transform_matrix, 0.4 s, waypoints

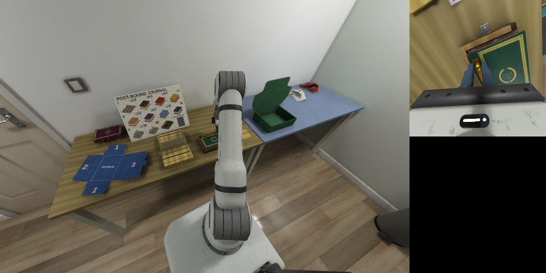R 586 -288 76, 0 0 -100, -92 39 0, 16. Base. Camera -4 114 758, 61 -31 -73, -45 -89 0
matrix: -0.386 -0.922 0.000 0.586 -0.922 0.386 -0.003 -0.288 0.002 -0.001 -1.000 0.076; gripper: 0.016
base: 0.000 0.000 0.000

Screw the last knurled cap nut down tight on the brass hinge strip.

matrix: -0.981 -0.192 -0.001 0.586 -0.192 0.981 -0.002 -0.287 0.002 -0.002 -1.000 0.077; gripper: 0.000
